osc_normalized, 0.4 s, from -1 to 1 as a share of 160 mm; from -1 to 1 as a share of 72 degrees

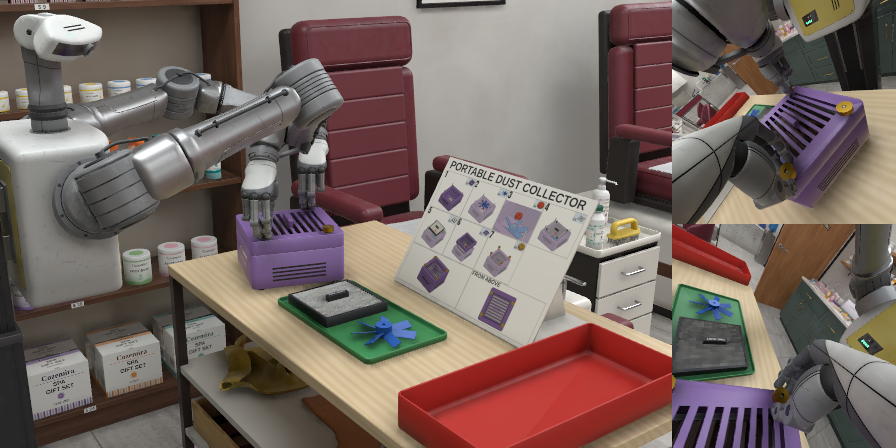R 479 15 134, 0 0 -100, -69 -72 0, 18, tips 16 34 134, 26 68 136, 7 69 135, -11 43 71. L 667 148 134, 1 0 -100, 54 84 0, 20, tips 16 -33 134, 26 -70 135, 6 -68 135, -11 -46 61. Base. Camera -276 -1427 669, 52 80 -31, 84 -55 -1

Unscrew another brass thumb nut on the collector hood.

[-0.001, 0.002, 0.002, -0.001, 0.003, 0.665, 0.97, 0.002, 0.041, -0.016, -0.007, -0.018, -0.006, 0.000, -0.013, -0.007, 0.000, -0.005, -0.023, 0.001, 0.002, 0.006, 0.000, 0.001, -0.663, 0.46, -0.007, 0.030, 0.004, 0.002, -0.035, 0.003, -0.002, -0.036, 0.004, 0.000, 0.000, 0.000, 0.000, 0.000, 0.000]
